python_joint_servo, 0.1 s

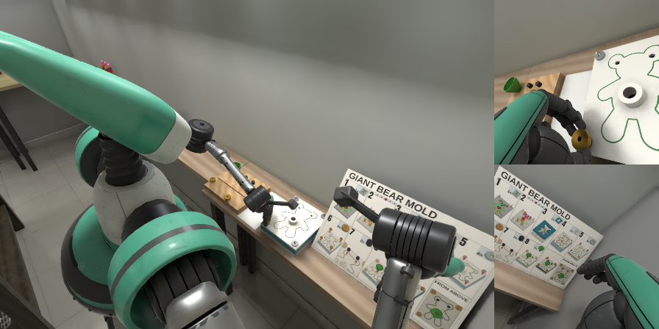R joints 2 66 46 128 78 -106 20, 338 -400 369, 0 0 -100, 100 0 0, 96, tips 15 -12 123, 21 106 124, 4 106 125, -13 107 122, -28 104 102. L joints 75 23 -99 111 44 -108 135, 392 49 69, 0 -1 -100, -70 -72 0, 23, tips 15 -27 125, 24 -66 125, 6 -65 126, -10 -40 66, -22 -39 60. Torso joints 347. Base. Camera -12 -479 810, 42 68 -60, 83 -55 -3
right.servo_j([0.033, 1.147, 0.804, 2.233, 1.367, -1.857, 0.347])
right.gripper.move(0.096)
right.move_thumb(0.015, -0.012, 0.123)
right.move_index(0.021, 0.106, 0.124)
right.move_middle(0.004, 0.106, 0.125)
right.move_ring(-0.013, 0.107, 0.122)
right.move_little(-0.028, 0.104, 0.102)
left.servo_j([1.305, 0.403, -1.726, 1.943, 0.762, -1.891, 2.351])
left.gripper.move(0.023)
left.move_thumb(0.015, -0.027, 0.125)
left.move_index(0.024, -0.066, 0.125)
left.move_middle(0.006, -0.065, 0.126)
left.move_ring(-0.010, -0.040, 0.066)
left.move_little(-0.022, -0.039, 0.060)
torso.move(0.347)
base.move(0.000, 0.000, 0.000)

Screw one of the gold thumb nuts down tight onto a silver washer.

right.servo_j([0.034, 1.149, 0.804, 2.235, 1.369, -1.858, 0.350])
left.servo_j([1.395, 0.475, -1.830, 2.044, 0.706, -1.717, 2.185])
left.gripper.move(0.007)
left.move_thumb(0.016, -0.037, 0.122)
left.move_index(0.023, -0.063, 0.124)
left.move_middle(0.006, -0.061, 0.124)
left.move_ring(-0.010, -0.040, 0.063)
left.move_little(-0.021, -0.039, 0.058)
